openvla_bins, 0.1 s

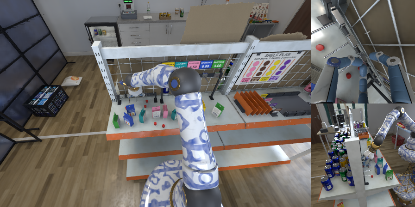R -133 -72 874, -6 17 98, 81 -57 15, 15, tips 0 -10 133, 23 13 147, -9 6 132. Base. Camera 682, 0 -68 -73

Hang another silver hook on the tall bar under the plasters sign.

128 128 128 128 128 128 28 128 128 128 128 128 128 128 128 128 128 128 128
